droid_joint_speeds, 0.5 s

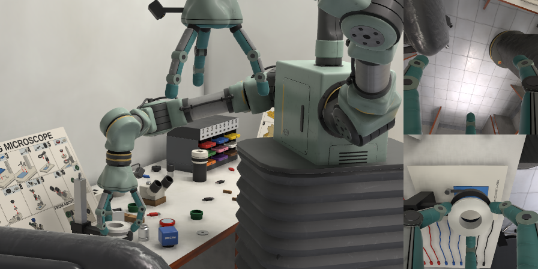R joints 73 24 -76 96 -146 115 105, 518 -81 102, 6 5 -100, -27 96 3, 68, tips 0 -42 146, 37 21 146, -35 20 146. L joints 151 50 -127 76 -119 148 -131, 426 421 505, -1 0 -100, 0 -100 0, 142, tips 0 82 147, 71 -41 147, -71 -41 147. Torso joints 335. Base. Camera 692 1380 638, -25 -95 -21, -97 25 2

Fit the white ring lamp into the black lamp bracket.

[-0.02, 0.02, -0.01, 0.03, 0.00, 0.00, 0.00, 0.63, 0.000, 0.000, 0.000, 0.000, 0.000, 0.000, 0.000, 0.000, 0.000, 0.00, 0.00, 0.00, 0.00, 0.00, 0.00, 0.00, 0.00, 0.000, 0.000, 0.000, 0.000, 0.000, 0.000, 0.000, 0.000, 0.000, 0.000, 0.000, 0.000, 0.000]
